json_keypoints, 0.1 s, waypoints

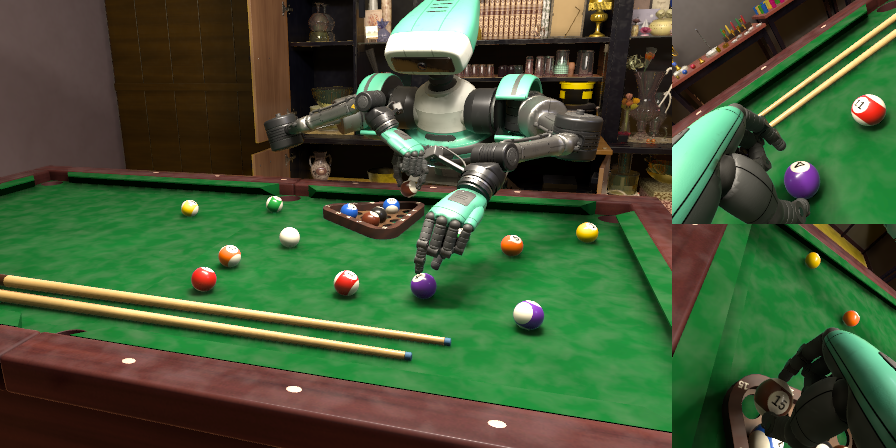R 418 24 79, 0 0 -100, 7 100 0, 22, tips 16 21 124, 15 71 125, 6 45 62, -10 42 56, -22 42 51. L 855 266 58, 25 -20 -95, -97 -2 -25, 37, tips 15 -11 124, 15 -82 126, 6 -44 74, -10 -40 66, -22 -39 60. Base. Camera 1673 615 396, -80 -52 -29, -54 84 -2
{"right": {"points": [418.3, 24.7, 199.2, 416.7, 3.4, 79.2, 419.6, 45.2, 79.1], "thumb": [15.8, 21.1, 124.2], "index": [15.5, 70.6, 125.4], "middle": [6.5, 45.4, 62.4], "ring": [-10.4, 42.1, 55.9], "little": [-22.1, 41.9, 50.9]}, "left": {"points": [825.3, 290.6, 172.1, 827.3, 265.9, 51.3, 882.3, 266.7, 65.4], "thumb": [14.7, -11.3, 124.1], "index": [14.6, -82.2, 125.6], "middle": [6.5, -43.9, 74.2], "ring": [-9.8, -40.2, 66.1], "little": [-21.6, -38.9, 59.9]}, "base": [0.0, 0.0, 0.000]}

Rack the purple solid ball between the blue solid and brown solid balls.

{"right": {"points": [418.3, 24.7, 195.2, 417.3, 10.9, 75.2, 419.1, 37.6, 75.1], "thumb": [16.3, 35.0, 121.6], "index": [17.1, 56.6, 122.3], "middle": [6.5, 44.6, 62.9], "ring": [-10.6, 42.3, 55.8], "little": [-21.7, 41.9, 50.8]}, "left": {"points": [827.0, 291.7, 166.1, 832.3, 267.0, 46.2, 880.8, 267.8, 58.6], "thumb": [14.7, -16.3, 124.1], "index": [14.6, -77.2, 125.6], "middle": [6.5, -43.9, 74.3], "ring": [-9.9, -40.8, 65.4], "little": [-21.4, -38.9, 60.0]}, "base": [0.2, -0.4, 0.000]}
